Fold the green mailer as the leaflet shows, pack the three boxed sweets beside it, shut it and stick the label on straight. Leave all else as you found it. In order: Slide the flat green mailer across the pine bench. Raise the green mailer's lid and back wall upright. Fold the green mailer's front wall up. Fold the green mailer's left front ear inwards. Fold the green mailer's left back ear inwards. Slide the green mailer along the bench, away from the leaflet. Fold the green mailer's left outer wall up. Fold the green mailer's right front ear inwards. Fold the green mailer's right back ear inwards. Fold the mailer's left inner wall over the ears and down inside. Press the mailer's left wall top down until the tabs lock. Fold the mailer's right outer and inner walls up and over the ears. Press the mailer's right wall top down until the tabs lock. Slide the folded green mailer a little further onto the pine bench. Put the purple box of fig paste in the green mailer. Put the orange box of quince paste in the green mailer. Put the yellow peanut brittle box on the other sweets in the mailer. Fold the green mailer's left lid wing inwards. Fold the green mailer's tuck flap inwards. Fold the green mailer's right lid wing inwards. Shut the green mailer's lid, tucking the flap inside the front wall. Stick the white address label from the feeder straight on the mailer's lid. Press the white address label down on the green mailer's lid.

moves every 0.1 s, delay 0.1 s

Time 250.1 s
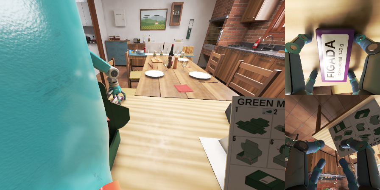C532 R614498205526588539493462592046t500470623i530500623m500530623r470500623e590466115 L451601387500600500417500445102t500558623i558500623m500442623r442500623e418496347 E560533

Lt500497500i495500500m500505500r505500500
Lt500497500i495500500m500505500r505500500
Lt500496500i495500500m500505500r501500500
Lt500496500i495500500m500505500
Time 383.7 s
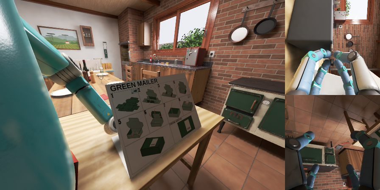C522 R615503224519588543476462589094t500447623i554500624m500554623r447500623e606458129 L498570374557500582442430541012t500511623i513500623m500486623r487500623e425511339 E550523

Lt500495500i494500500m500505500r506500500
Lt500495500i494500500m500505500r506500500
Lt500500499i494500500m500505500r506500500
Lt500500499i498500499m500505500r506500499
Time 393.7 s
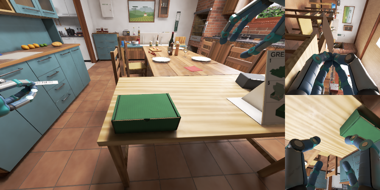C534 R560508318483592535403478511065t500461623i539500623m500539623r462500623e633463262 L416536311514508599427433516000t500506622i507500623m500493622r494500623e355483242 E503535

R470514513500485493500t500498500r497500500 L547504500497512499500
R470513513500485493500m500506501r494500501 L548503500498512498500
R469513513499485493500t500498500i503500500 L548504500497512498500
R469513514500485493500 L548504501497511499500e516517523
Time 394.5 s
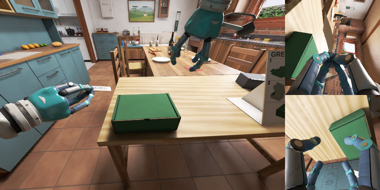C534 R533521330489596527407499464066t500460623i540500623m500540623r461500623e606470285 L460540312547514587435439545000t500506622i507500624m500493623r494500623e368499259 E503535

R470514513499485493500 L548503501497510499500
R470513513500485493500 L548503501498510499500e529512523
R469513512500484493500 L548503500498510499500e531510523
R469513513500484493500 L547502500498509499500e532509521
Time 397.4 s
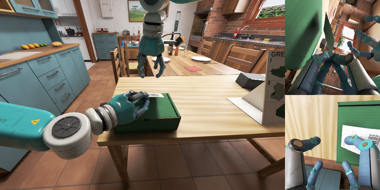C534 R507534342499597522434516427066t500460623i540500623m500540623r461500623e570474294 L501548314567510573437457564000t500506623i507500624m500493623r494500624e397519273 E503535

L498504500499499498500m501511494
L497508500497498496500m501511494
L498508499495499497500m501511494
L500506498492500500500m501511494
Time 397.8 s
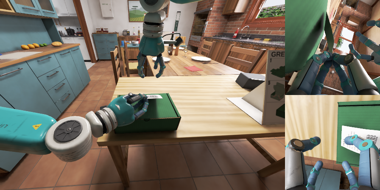C534 R507534342499597522434516427066t500460623i540500623m500540623r461500623e570474294 L500551314567510574434462565000t500506623i507500624m500493623r494500624e396521271 E503535

L500506498488501501500i485499491m501511494
L500506497485502502500i485499491m501511494
L500505496483502503500i485499491m501511494e499482514
L500504496484502502500i485499491m501511494e500481515
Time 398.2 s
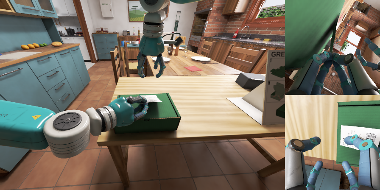C534 R507534342499597522434516427066t500460623i540500623m500540623r461500623e570474294 L500555314568525569436473572000t500506623i507500624m500493623r494500624e396518273 E503535

L500502498490501501500t500484490i484499491m501512494r519500488e500489509
Lt500485490i485499491m501511494r518500488
Li485499491m501511494r518500489
Li485499491m501511494
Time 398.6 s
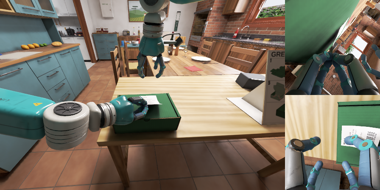C534 R507534342499597522434516427066t500460623i540500623m500540623r461500623e570474294 L500556313568534565437482576000t500506623i507500624m500493623r494500624e396513277 E503535

Li485499491m502511494
Li484499491m502511494
Li484499491m502511494
L501499499i484499491m502511494
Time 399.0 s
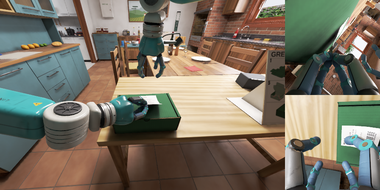C534 R507534342499597522434516427066t500460623i540500623m500540623r461500623e570474294 L500556313568534565437482576000t500506623i507500624m500493623r494500624e395513277 E503535

Li485499491m502511494
Li485499491m502511494
Li484499491m502511494
Li484499491m502511494
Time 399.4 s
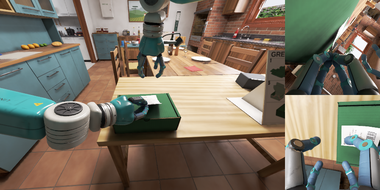C534 R507534342499597522434516427066t500460623i540500623m500540623r461500623e570474294 L500556313568534565437482576000t500506623i507500624m500493623r494500624e396513277 E503535

L499498498500502501500i484499491m502511494
L497499497500505503500i484499491m502511494
L497499498500504503500i484499490m502511493
L499498499500502502500i484499490m502511493
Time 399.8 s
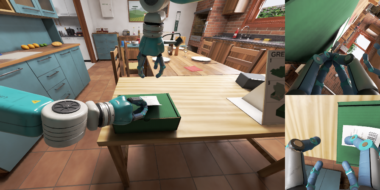C534 R507534342499597522434516427066t500460623i540500623m500540623r461500623e570474294 L500556312570536562441480578000t500506623i507500624m500493623r494500624e395511278 E503535

Li484499490m502511493
Li485499490m502511494
Lt500486491i485499491m502511494r517500489
R500503500 Lt500493496i493499496m501505497r508500495
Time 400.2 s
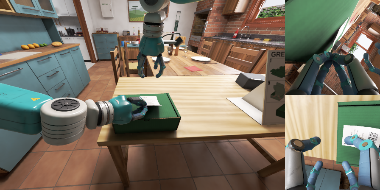C534 R507534342499597522434516427066t500460623i540500623m500540623r461500623e570474294 L500556312570537561442480579000t500506623i507500624m500492623r494500624e395510278 E503535

R499511500 L500499500t500501500i500500501m500500499r499500500
R498516501 Lt500502500i502500500m500498500r498500500
R498516502 L500499501t500502500i503500500m500497500r498500500
R499511501 Lt500503499i504500499m500496500r497500499
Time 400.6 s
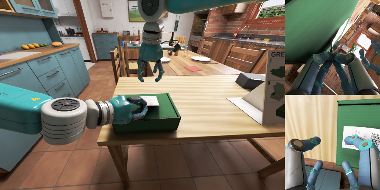C534 R506540343499597522434516427066t500460623i540500623m500540623r461500623e568478293 L500556313570537561442480579005t500508623i508500624m500490623r491500624e395510278 E503535

R500504499 Lt500505499i508500499m500493500r494500499
R500500499 Lt500505500i508500499m500495500
Li507500499m500498500
Lm500500501
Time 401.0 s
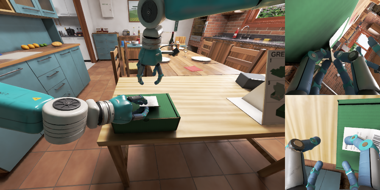C534 R506542343499597522434516427066t500460623i540500623m500540623r461500623e568479293 L500556313570537561442479579014t500513623i514500623m500485623r487500623e395510278 E503535

Li504500500
hold
R499504499 Li503500501
R499515499
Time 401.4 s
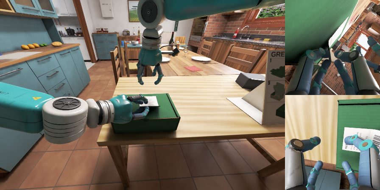C534 R506542343499597522434516427066t500460623i540500623m500540623r461500623e568479293 L500556313570537561442479579015t500514623i515500622m500485623r485500623e395510279 E503535

R500524500 Li502500502
R500527500
R500524500
R499519499e496509497
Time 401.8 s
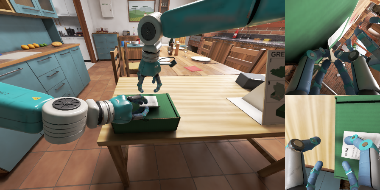C534 R506553343499598522434516427066t500460623i540500623m500540623r461500623e566485292 L500556313570537561442480579015t500514623i516500624m500486624r485500623e395510278 E503535

R499514499e497504498 Li501500500
R500508499e498504499 Li499500500
R500505499
R500503499
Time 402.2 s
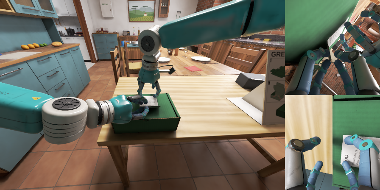C534 R506559343499597522434516427066t500460623i540500623m500540623r461500623e564488292 L499556313570537561442479579015t500514623i516500624m500486624r485500623e395510279 E503535

R500504499
Li498500499
hold
Li497500499
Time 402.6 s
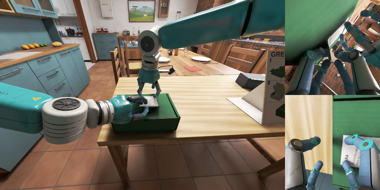C534 R506559343499598522434516427066t500460623i540500623m500540623r461500623e564488292 L499556313570537561442479579015t500514623i516500624m500486624r485500623e395510279 E503535

Li497500498
Ri500500501 Li496500498
R500503497
R500502494 Li496500498
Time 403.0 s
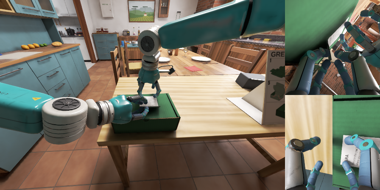C534 R506559343499598522434516427066t500460623i540500623m500540623r461500623e564488292 L500556313570537561442479579015t500514623i516500624m500486624r485500623e395510279 E503535

R501502489
R501502485i502500501m500501501 Li501500500
R501502484m500502501
R501502485i505500501 L500499498
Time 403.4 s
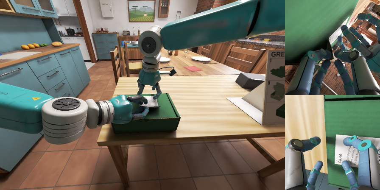C534 R506559338499597522434516427064t500460623i537500623m500538623r461500623e568488292 L500556313570537561442479579015t500514623i513500622m500486624r485500623e395510278 E503535

R501502486 L498499496i501500501
R501502488i506500501m500504501 L497498493
R501502493i506500501m500504501 L496498491
Ri506500501m500504501 L495497486
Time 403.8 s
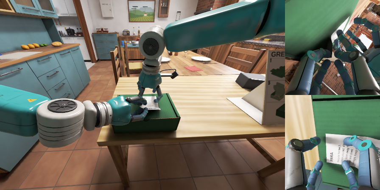C534 R506559334498597522434516427064t500460623i537500623m500538623r461500623e570488292 L498556310570537561442479579015t500514623i515500623m500486623r485500623e393510277 E503535

Ri507500501m500505501 L493493478
L489490475
Ri508500501 L485488476
Rm500505500 L482487478
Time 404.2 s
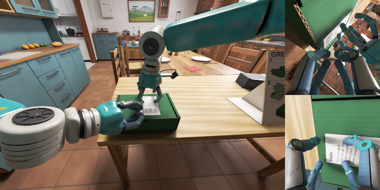C534 R506559334498597522434516427065t500460623i538500623m500538623r461500623e570488292 L494552300570537561442480579015t500514623i515500623m500486623r485500623e388510273 E503535

Rm500506500 L480486480e480490490
Ri508500501 L483489485
L492494493
L499498498
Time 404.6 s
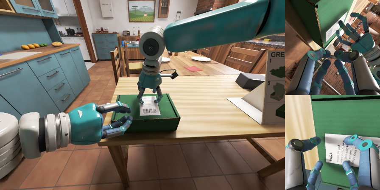C534 R506559334498597522434516427067t500460623i539500623m500541623r461500623e570488292 L487549294570537561442480579015t500514623i515500623m500486623r485500623e382507270 E503535

hold
Ri508500501m500503501
R501502494m500502501 L494499503498498499500
R502502486 L481501512493493496500
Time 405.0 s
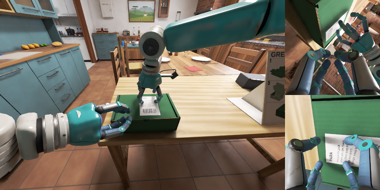C534 R506559334498597522434516427067t500460623i540500623m500541623r461500623e570488292 L487548294570537561442480579015t500514623i515500623m500486623r485500623e381507270 E503535

R502503479 L470502518490490494500
R502503476 L466501520489489494500
R502503476m500501500 L465499520488488494500
R502503477 L464497519488488494500e481478489
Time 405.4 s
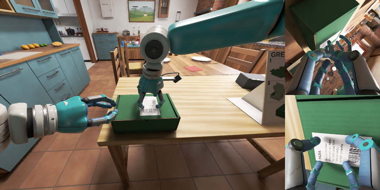C534 R507559326499597522434516427067t500460623i542500623m500541624r461500623e573488291 L474550302563541565429497571015t500514623i515500623m500486623r485500623e373503265 E503535

R502503481i505500501 L464495519489488495500
R501503488i504500501m500501500 L464492518489488495500
R501499494 L463491516489488495500
R501493497 L462489516489487495500
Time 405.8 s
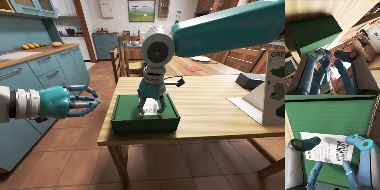C534 R507559320499598522434516426067t500460623i541500624m500541623r461500623e576489291 L455547311554549569417517553015t500514623i515500623m500486623r485500623e363489258 E503535

R501481500m500499500 L463486515489487495500
R500467503i498500499e504479504 L464483513489488496500
R505462502501503502500i495500499 L465480511489488496500
R518469498501509504500 L467478510489487496500
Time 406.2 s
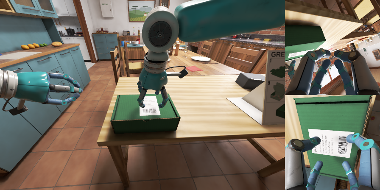C534 R508550320498597523433516427067t500460623i544500624m500541623r461500623e577484292 L441542317545556569411528535015t500514623i515500623m500486623r485500623e359479254 E503535

R528476495500514507500 L470476508488487497500
R532479494500515508500 L473474506488488497500
R531478494501515507500 L475471504488488497500
R530478494501516507500 L478468502488488498500
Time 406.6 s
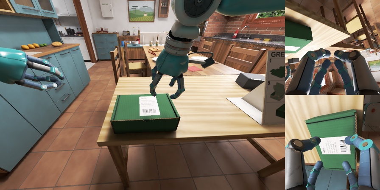C534 R520539319493597524419509442067t500460623i540500623m500540623r461500623e591479290 L427532320535566566408538511015t500514623i515500623m500486623r485500623e357463248 E503535

R531479494500516507500 L484466500487488498500
R532479494500516507500 L490464497486489497500
R531479493500515507500 L496462494486489497500
R530479493500515507500 L502461492486489498500
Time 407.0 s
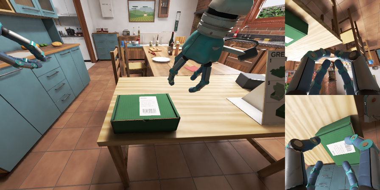C534 R535529316488595528406498466067t500460623i540500623m500540623r461500623e611475282 L420515320526578556410541484015t500514623i515500623m500486623r485500623e357449242 E503535

R530478494500515507500 L510460489486490498500
R530479494500515507500 L517459487485491497500e507485509
R530479494501516507500 L516467488488493498500e508489512
R531479494501516507500 L509482494494496499500e504495507
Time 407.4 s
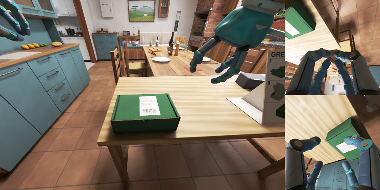C534 R546521314485594531402489486067t500460623i540500623m500540623r461500623e621472275 L425500316522587544415539466015t500514623i515500623m500486623r485500623e359445244 E503535

R530478494500515507500e526484472 L502495498
R530478493500515507500e524481469
R530479493501515507500e523484467
R530479494500515507500
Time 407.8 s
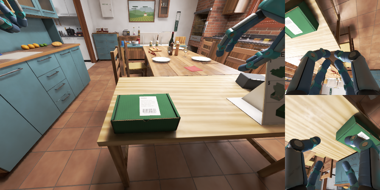C534 R560512312483592536403478510067t500460623i540500623m500540623r461500623e633465262 L427498315522588542416539462015t500514623i515500623m500486623r485500623e360443245 E503535

R530479494500515507500
R530479494501516507500
R531479493501516507500
R530478493500515507500
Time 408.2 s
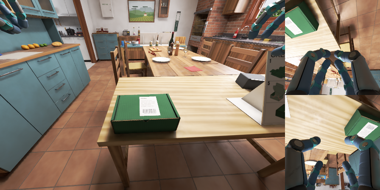C534 R575502309482589541413466535067t500460623i540500623m500540623r461500623e642457243 L427498315522588542416539463015t500514623i515500623m500486623r485500623e360443245 E503535

R524482495500512506500
R512491498500506503500
hold
R500499500
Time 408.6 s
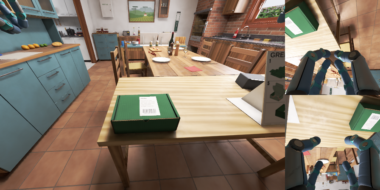C534 R582498308482588543419461544067t500460623i540500623m500540623r461500623e644453235 L427498315522588542416539463015t500514623i515500623m500486623r485500623e360443246 E503535

hold
Lt500508500i507500500m500493500r493500500
Lt500516500i516500500m500484500r485500500
Lt500522500i523500500m500477500r477500500
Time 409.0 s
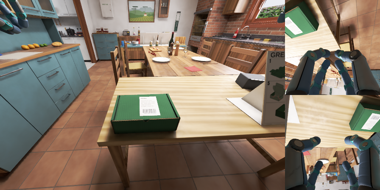C534 R582498308482588543419461544067t500460623i540500623m500540623r461500623e644453235 L427498315522588542416539463021t500518623i517500623m500483623r483500623e360443246 E503535

Lt500519500i520500500m500480500r480500500
hold
hold
hold
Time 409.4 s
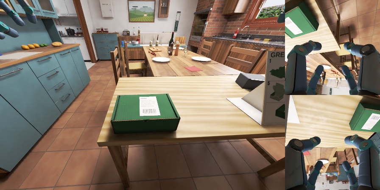C534 R582498308482588543419462544067t500460623i540500623m500540623r461500623e644453235 L427498315522588542416539463064t500539623i539500623m500461624r461500623e360443246 E503535

hold
hold
hold
hold
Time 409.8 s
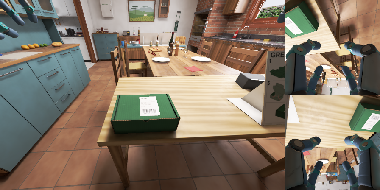C534 R582498308482588543419462544067t500460623i540500623m500540623r461500623e644453235 L427498315522588542416539463066t500540623i540500623m500461624r460500623e360443245 E503535

hold
hold
hold
hold
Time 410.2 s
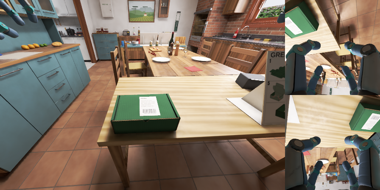C534 R582498308482588543419462544067t500460623i540500623m500540623r461500623e644453235 L427498315522588542416539463066t500540623i540500623m500461624r460500623e360443245 E503535

hold
hold
hold
hold
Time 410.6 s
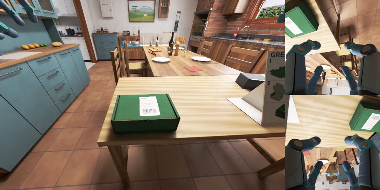C534 R582498308482588543419462544067t500460623i540500623m500540623r461500623e644453235 L427498315522588542416539463066t500540623i540500623m500461624r460500623e360443246 E503535

hold
hold
hold
hold
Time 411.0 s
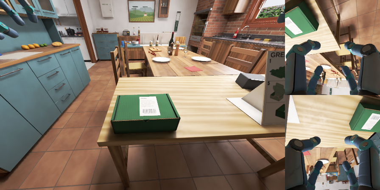C534 R582498308482588543419462544067t500460623i540500623m500540623r461500623e644453235 L427498315522588542416539463066t500540623i540500623m500461624r460500623e360443246 E503535

done
